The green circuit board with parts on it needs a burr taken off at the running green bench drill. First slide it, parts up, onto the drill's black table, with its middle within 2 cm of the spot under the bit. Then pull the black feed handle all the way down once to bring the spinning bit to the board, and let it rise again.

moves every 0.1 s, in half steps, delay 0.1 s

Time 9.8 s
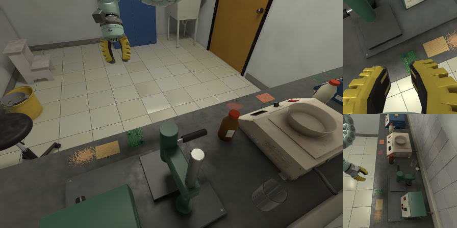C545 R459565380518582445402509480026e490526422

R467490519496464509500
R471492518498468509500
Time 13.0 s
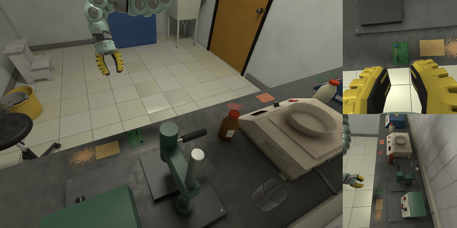C545 R451582385528582450412500452026e474538426

R500542500e502542500
R500542500e500542500
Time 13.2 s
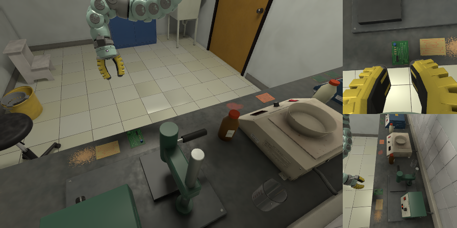C545 R451586385528582450412500452026e475543426

R500542500e500542500
R500542500e500542500
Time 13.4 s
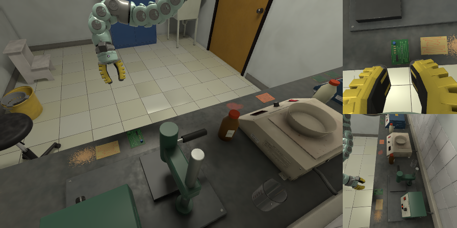C545 R451591385528582450412500452026e475547426

R500542500e500542500
R500542500e500542500
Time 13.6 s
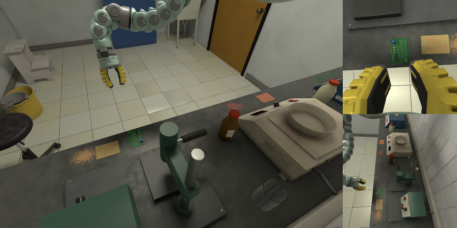C545 R451596385528582450412500452026e475552426

R500540500e500542500
R500540500e500542500
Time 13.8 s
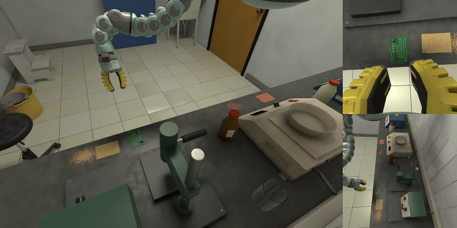C545 R451600385528582450412500452026e475556426

R500542500e500542500
R500542500e500542500
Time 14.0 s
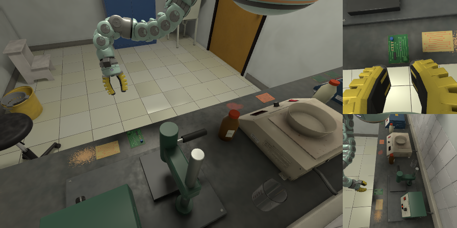C545 R451604385528582450412500452026e475559426

R500542500e500542500
R500540500e500542500
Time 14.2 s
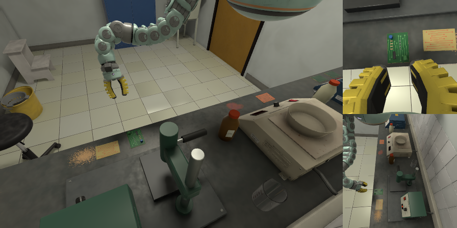C545 R451609385528582450412500452026e475566426

R500542500e500542500
R500544500e500542500
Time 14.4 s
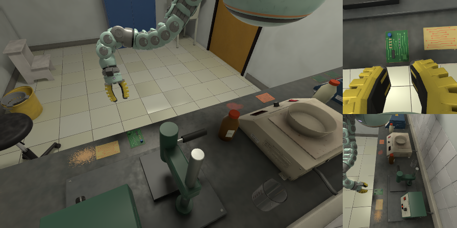C545 R451613385528582450412500452026e475568426

R500540500e500542500
R500540500e500542500
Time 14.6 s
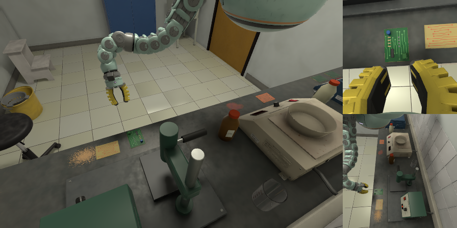C545 R451618385528582450412500452026e475572426

R500540500e502542500
R502544500e500542500
